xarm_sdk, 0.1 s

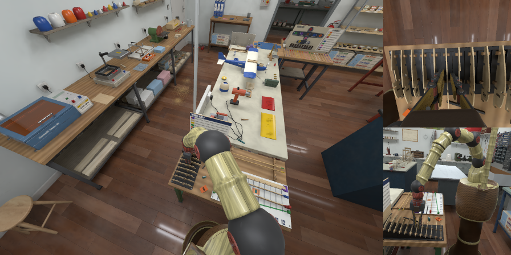R 389 514 64, 0 0 -100, 96 27 0, 17. Base. Camera 39 244 1040, 51 36 -78, 58 -82 0
arm.set_servo_cartesian([389.3, 513.8, 64.0, -179.9, 0.0, 105.8])
arm.set_gripper_position(112)
base.move(0.0, 0.0, 0.0)

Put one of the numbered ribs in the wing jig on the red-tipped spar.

arm.set_servo_cartesian([389.3, 513.6, 64.0, -180.2, -0.1, 105.8])
arm.set_gripper_position(2)
base.move(-0.1, -0.1, 0.0)
